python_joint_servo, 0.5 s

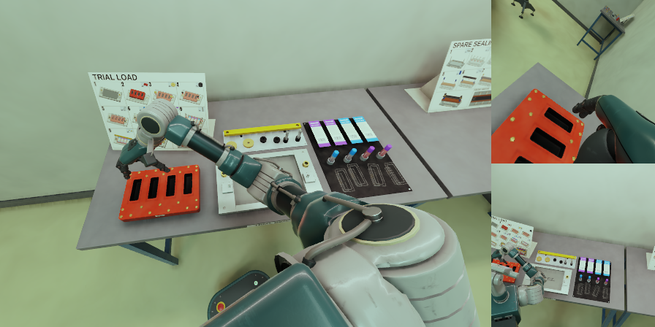R joints 39 9 -35 94 48 -86 -23, 537 72 1029, 0 0 -100, 37 93 0, 96, tips 15 -12 123, 23 106 124, 6 106 125, -10 40 66, -22 39 59. Torso joints 832. Base. Head -30 56. Camera 116 -37 1541, 48 -28 -83, -50 -87 0
arm.servo_j([0.685, 0.165, -0.607, 1.633, 0.842, -1.497, -0.405])
arm.gripper.move(0.096)
arm.move_thumb(0.015, -0.012, 0.123)
arm.move_index(0.023, 0.106, 0.124)
arm.move_middle(0.006, 0.106, 0.125)
arm.move_ring(-0.010, 0.040, 0.066)
arm.move_little(-0.022, 0.039, 0.059)
torso.move(0.832)
base.move(0.000, 0.000, 0.000)
head.move(-0.521, 0.979)

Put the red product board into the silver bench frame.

arm.servo_j([0.657, 0.224, -0.669, 1.627, 0.875, -1.404, -0.415])
arm.gripper.move(0.073)
arm.move_thumb(0.015, 0.003, 0.124)
arm.move_index(0.024, 0.087, 0.125)
arm.move_middle(0.006, 0.091, 0.125)
arm.move_little(-0.021, 0.039, 0.059)
head.move(-0.518, 0.977)
